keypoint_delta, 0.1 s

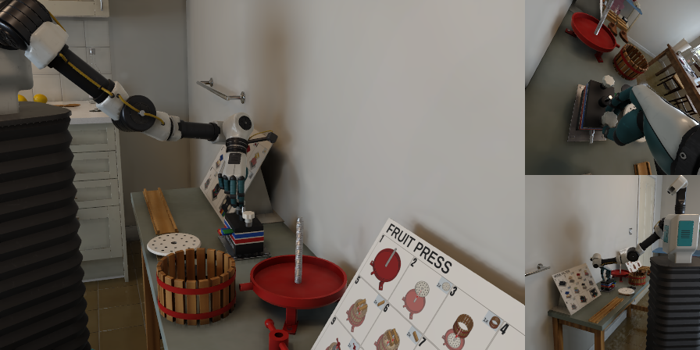R -61 476 1395, 1 100 0, -10 0 -99, 25, tips 14 25 125, 25 65 126, 6 66 125, -10 43 56, -22 42 51. Base. Camera 596, 0 27 96, 100 -1 0

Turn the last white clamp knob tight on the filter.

R501500501501500485492500517t505520495i498487496m500490496r500499500l501500500
